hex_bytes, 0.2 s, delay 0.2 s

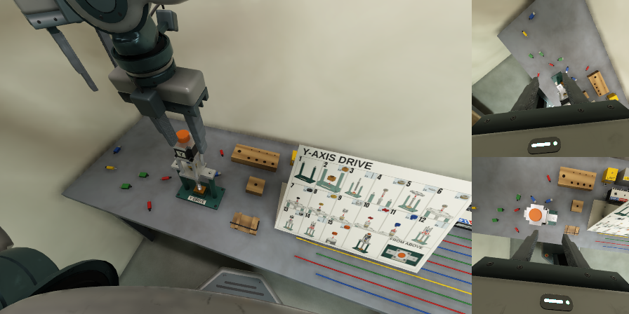R -105 274 268, 4 99 15, 95 0 -31, 61. L -317 211 424, 0 100 0, 69 0 72, 60. Base. Head 9 50. Camera 1398, 0 77 64, 100 0 0

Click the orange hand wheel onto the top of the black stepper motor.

7338DB82F7FB7927FD86C7FC8047FF80080080087D800800800800800
